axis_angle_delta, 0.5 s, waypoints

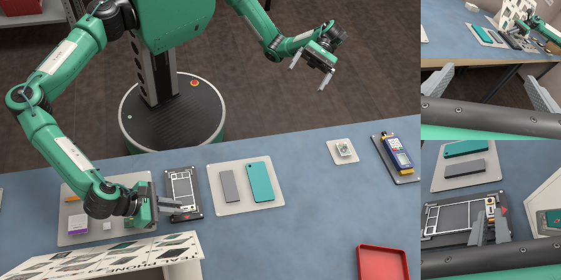R 725 -406 856, 37 75 -55, 90 -44 0, 12. L 615 175 914, 36 -92 -19, -85 -40 34, 110. Base. Camera 1087 -582 1755, -45 35 -82, 60 80 2

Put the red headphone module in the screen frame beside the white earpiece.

right position: 0.0 0.0 -0.1; gripper: 2.7
left position: 0.0 0.0 0.0; rotation: -0.66 -0.75 0.03 0.1
base: 0.0 0.0 0.0
